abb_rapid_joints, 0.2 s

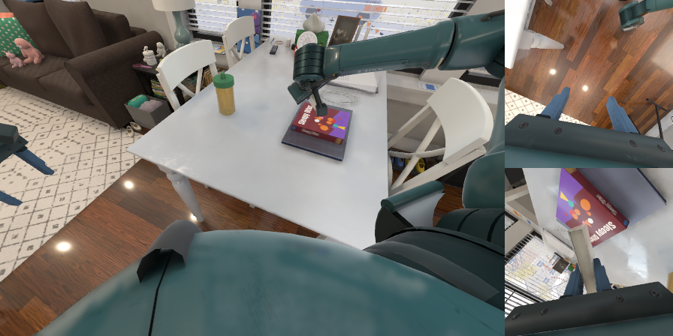R joints 117 55 -125 109 -130 82 -127, 545 -384 185, 54 -54 -65, 9 80 -60, 18. L joints 95 64 -89 98 -87 95 -84, 462 349 155, -1 0 -100, -88 47 1, 68. Torso joints 290. Camera 101 -26 472, 59 -21 -78, -34 -94 0
T_ROB_R: MoveAbsJ [116.8,54.8,-125.0,109.3,-129.7,82.2,-126.6], vmax, fine, tool0;
T_ROB_R: g_MoveTo 18.5;
T_ROB_L: MoveAbsJ [94.6,63.9,-89.1,97.5,-87.0,95.0,-84.0], vmax, fine, tool0;
T_ROB_L: g_MoveTo 67.9;
Set_torso [289.9];

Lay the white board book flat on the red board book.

T_ROB_R: MoveAbsJ [117.8,55.8,-126.2,107.9,-129.6,80.6,-133.9], vmax, fine, tool0;
T_ROB_R: g_MoveTo 0.0;
